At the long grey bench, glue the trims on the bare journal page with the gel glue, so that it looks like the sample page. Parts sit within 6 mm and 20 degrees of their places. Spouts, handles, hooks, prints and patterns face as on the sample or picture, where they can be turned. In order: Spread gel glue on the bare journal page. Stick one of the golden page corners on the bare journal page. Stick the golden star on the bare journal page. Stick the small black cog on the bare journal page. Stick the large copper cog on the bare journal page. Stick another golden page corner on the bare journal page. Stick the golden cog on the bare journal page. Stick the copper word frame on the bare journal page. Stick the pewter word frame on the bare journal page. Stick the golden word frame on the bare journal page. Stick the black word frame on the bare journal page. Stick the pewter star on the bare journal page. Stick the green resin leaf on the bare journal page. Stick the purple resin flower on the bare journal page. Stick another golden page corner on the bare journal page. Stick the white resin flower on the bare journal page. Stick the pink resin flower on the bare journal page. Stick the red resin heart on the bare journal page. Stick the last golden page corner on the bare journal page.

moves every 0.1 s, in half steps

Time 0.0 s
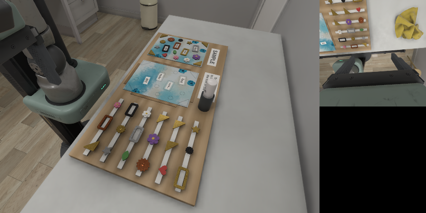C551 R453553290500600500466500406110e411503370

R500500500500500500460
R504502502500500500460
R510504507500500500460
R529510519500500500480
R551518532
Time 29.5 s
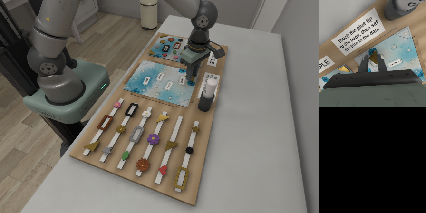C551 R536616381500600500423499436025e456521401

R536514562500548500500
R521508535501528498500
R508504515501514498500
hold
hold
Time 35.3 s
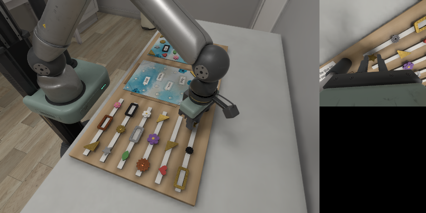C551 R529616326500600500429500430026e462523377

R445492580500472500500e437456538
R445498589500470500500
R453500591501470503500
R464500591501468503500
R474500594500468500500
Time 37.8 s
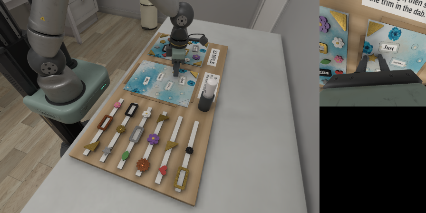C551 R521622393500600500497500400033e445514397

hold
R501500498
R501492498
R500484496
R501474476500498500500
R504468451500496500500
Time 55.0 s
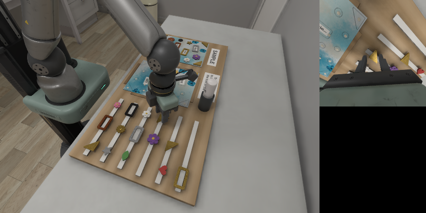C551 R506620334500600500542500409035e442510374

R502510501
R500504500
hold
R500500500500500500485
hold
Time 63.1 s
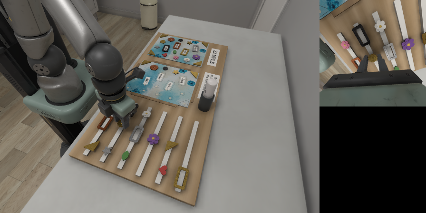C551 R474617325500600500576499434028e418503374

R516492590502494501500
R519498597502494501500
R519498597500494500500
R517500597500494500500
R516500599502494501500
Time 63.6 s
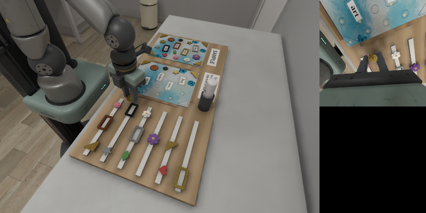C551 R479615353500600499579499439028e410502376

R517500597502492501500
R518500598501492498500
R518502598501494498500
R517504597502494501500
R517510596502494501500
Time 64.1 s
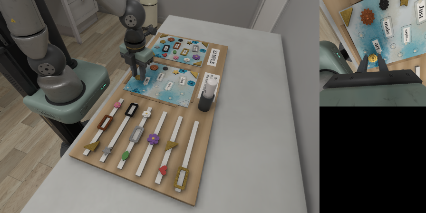C551 R484616378500600499583499444028e412502379

R516514588500494500500
R512512566
R507508539503498499500
R503504517503498499500
hold
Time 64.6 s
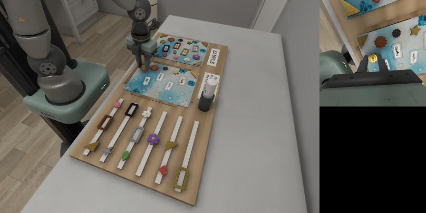C551 R487618396500600500585500447028e417503383

hold
hold
hold
R501508498
R501514498
R500516500
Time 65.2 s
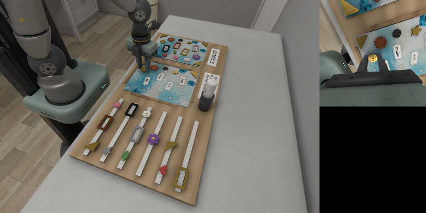C551 R487620395500600500585500448028e418503384

R500514500
R500510500
R500504500500500500510
R500502500500500500507
hold
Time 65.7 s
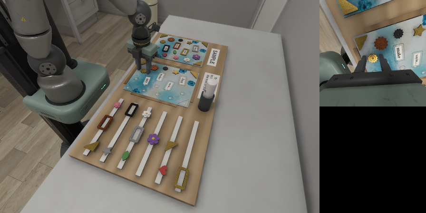C551 R487622395500600500585500448038e420504384

hold
R500500500
R500492500
R499484497
R493474479500498500500
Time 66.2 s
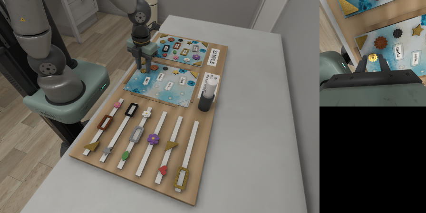C551 R487620395500600500585500448035e418503384

R484470456500496500504
R473476433500494500500
R467488419500492500500
R464496411500492500500
R464498411500492500500
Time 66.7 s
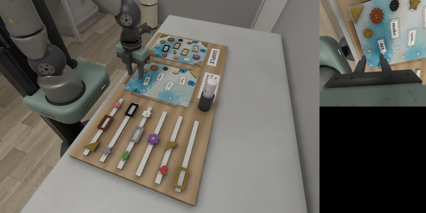C551 R479615376501600501588500453039e407502377

R464500411499492502500
R464500411497494501500
R465500409498494499500e478500482
R465500409500492500500e484500483
R466502412499492502500
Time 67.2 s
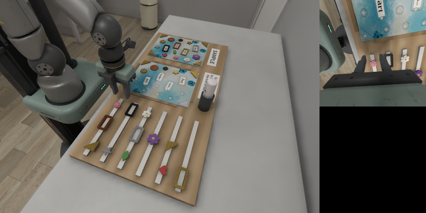C551 R469615351501600501591500459039e400502373

R466502412497492501500
R466504412498492499500
R467506417500494500500
R476506439499496502500
R486504464
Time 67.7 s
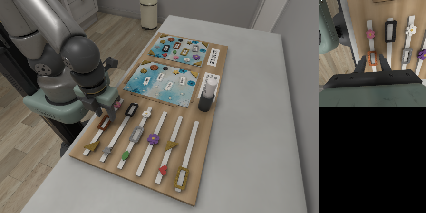C551 R460616330500600501594500465039e403502372

R494502486498498499500
hold
hold
hold
R500500500
hold
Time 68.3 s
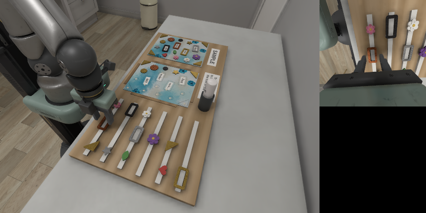C551 R459617328500600500594500466039e404502372

R500508500
R500516500
R499518502
R499516502
hold
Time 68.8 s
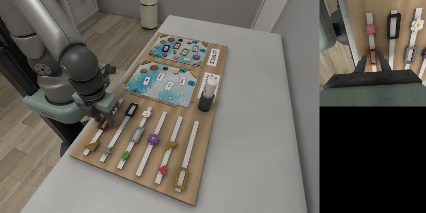C551 R459620328500600500594500466039e407502373

R500504500
R500500500500500500485
R500500500
hold
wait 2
R500494500500500500493
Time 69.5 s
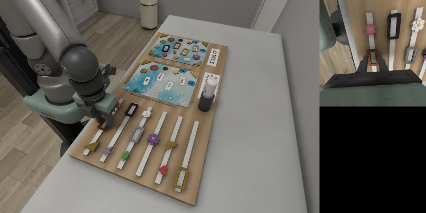C551 R459621328500600500594500466029e408502373

R503486504500500500504
R515478519
R529474537
R543482557
R554492571
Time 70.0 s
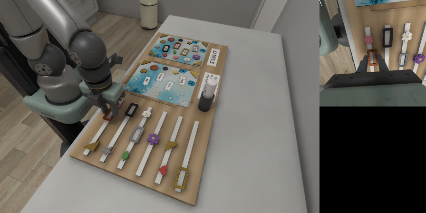C551 R464616334500600500594499466029e403502373

R559498578
R559500578
R559500578
R559500578
R559500578
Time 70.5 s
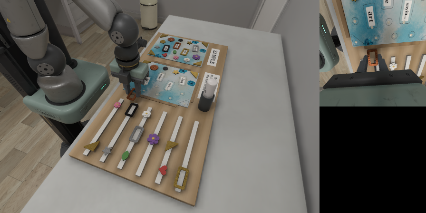C551 R482615357500600500594500466029e412502377

R559500578
R559502578
R559504578
R558510576
R554514571e550516538
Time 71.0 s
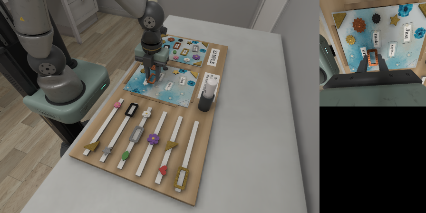C551 R499616379500600500594500466029e425505384

R540512551
R523508531
R510504512
R503500504
hold
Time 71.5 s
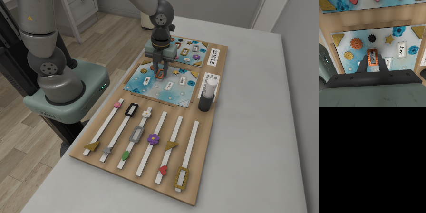C551 R505618387500600500594500466029e431507389

hold
R500508500
R500516500
R500518500
R500514500
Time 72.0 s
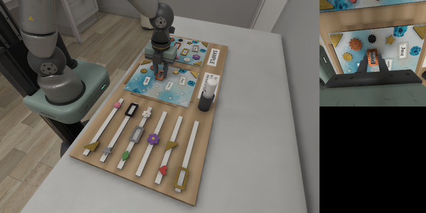C551 R505621387500600500594500466029e432507389

R500508500
R500504500500500500510
R499502497500500500507
hold
hold
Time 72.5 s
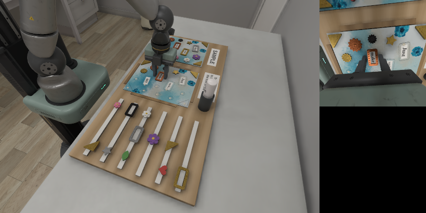C551 R505622387500600500594500466036e433507390

R500500500
R500492500
R500484496
R495474478
R488470456500500500503
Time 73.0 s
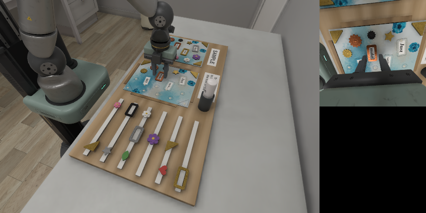C551 R504618383500600500594500466036e431507388

R482476433
R476488417
R476496408
R476500408
R476500408
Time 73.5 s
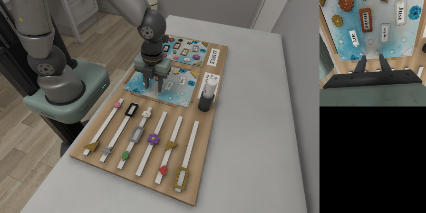C551 R497615360500600500594500466039e426505381

R476500408
R476500408
R476500408
R476500408e517504488
R478502409
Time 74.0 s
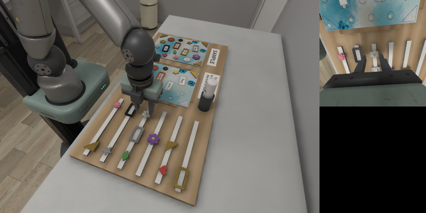C551 R491615334500600500594500466039e428505376

R477504411
R477506415
R484506438
R491504464
R496502485
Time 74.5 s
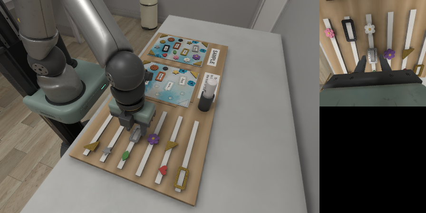C551 R486617317500600500594500466039e434507372

hold
R500500500
hold
hold
R499508502
R499516502
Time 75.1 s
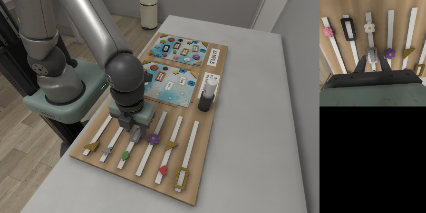C551 R486618317500600500594500466039e434507371

R499518502
R500516500
R500510500
hold
R500500500
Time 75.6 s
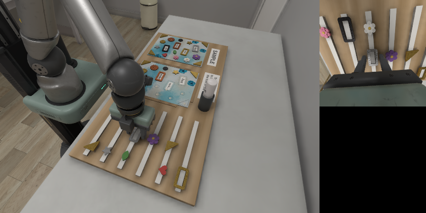C551 R486621317500600500594500466039e436508371

R500500500500500500485
hold
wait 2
R500498500500500500493
R500492500500500500504
R503486504
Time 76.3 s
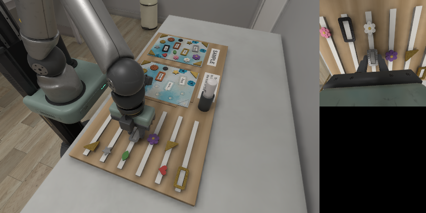C551 R486620317500600500594500466029e436508371

R514480521
R527476540500498500500
R539482562500496500500
R549492578500494500500
R554498585
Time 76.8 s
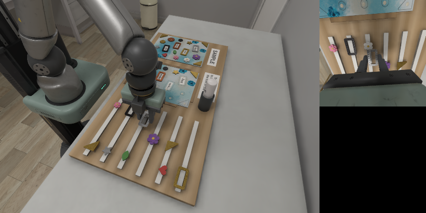C551 R494615330500600500595500468029e433507375

R554500585500496500500e517506529
R554500585502494501500
R556500586502494501500
R555500583500496500500
R554500585501496498500
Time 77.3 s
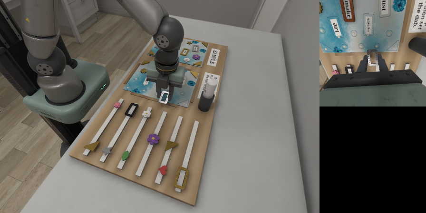C551 R510615354500600500596500472029e438509382

R554502585501496498500
R554504585500494500500
R552510584500494500500e535520537
R549514578
R537512556501498498500
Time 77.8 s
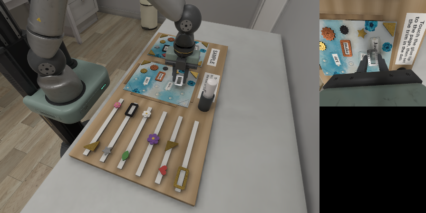C551 R524617377500600500597500476029e447514391

R523506531501498498500
R511502514
hold
R498500499
R498500499
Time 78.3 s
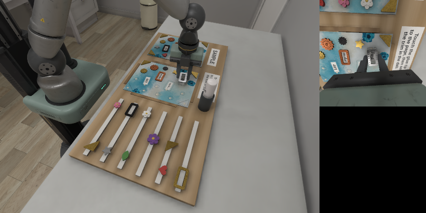C551 R527618381500600500597500477029e449515393

R500502500
R500508500
R499514497
R499516497
R500514500
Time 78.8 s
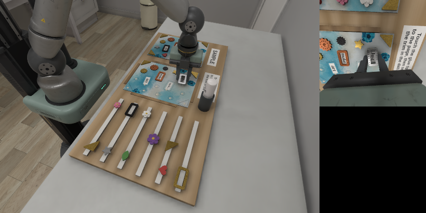C551 R527621381500600500597500477029e450516393

R500510500
R500504500500500500510
R500502500500500500507
hold
hold
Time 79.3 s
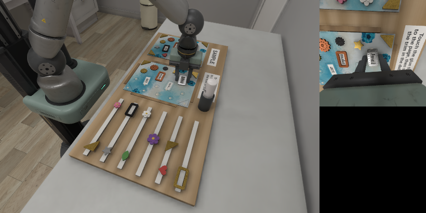C551 R527622381500600500597500477036e451516393

R500500500
R500492500
R500484496
R496474476
R490468453500502500503
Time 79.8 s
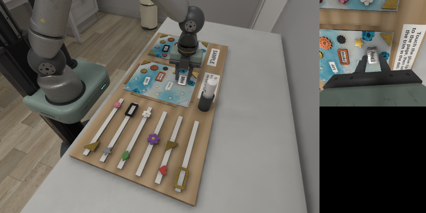C551 R527619379500600500597500477036e449515392

R484476428
R484488412500504500500
R483496403e502498474
R482498402500504500500
R483502403499504502500
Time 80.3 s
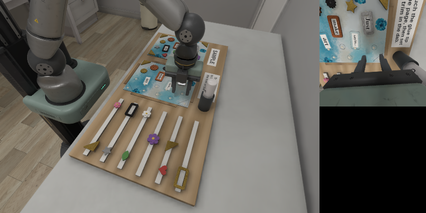C551 R522615355501600500597500474039e448513384

R484500401499504502500
R488500403500504500500
R491500402
R493502401500504500500
R495500402e526520466
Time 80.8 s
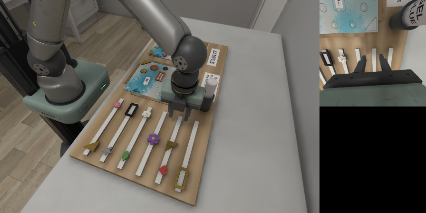C551 R519615328500600501596500471039e452516373

R496500400498504499500e528522465
R500500402498504499500
R500500400500504500500
R501502403500504500500
R501504403
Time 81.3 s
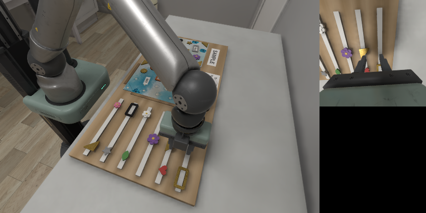C551 R518615300500600500595500467039e460523360

R502506410500502500500
R501506434
R502504461498502499500
R502502483
hold
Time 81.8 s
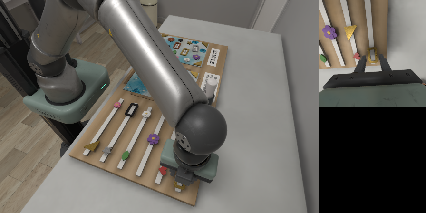C551 R519617284500600500594500466039e464530351

hold
R500508500e506504505
R500516500
R500518500
R500514500
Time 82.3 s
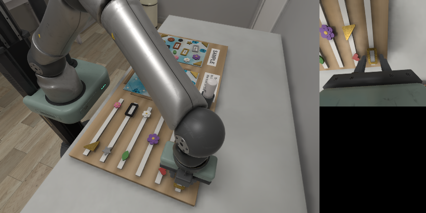C551 R519619284500600500594500466039e465531351

R500510500
hold
hold
R500500500500500500485
hold
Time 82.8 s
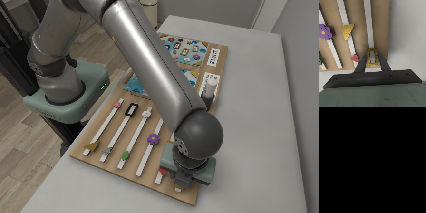C551 R518621284500600500594500466029e465531351

hold
hold
R499498502500500500493
R499494502500500500504
R500486504
R499478524
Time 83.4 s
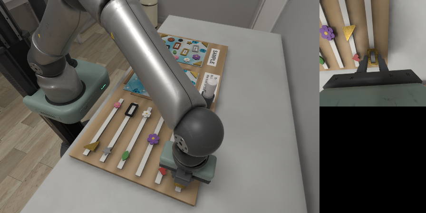C551 R518618285500600500594500466029e465530351

R498474550500502500500
R496482576
R494492593500502500500
R494498602
R493498604502502501500e472470557
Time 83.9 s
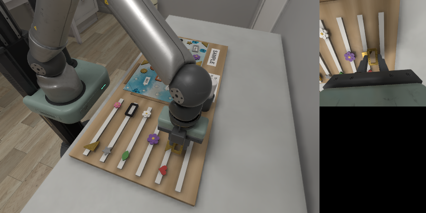C551 R517615309501600500593499464029e457520364

R493500604502504501500e473474556
R492500601
R492500601
R494500602500502500500
R493500604
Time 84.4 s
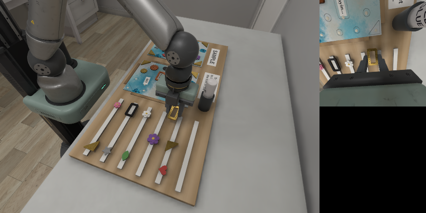C551 R515615337501600500592499462029e448513377

R493500604502502501500
R494500602502504501500
R492504601e476490535
R492510601500502500500
R496514594
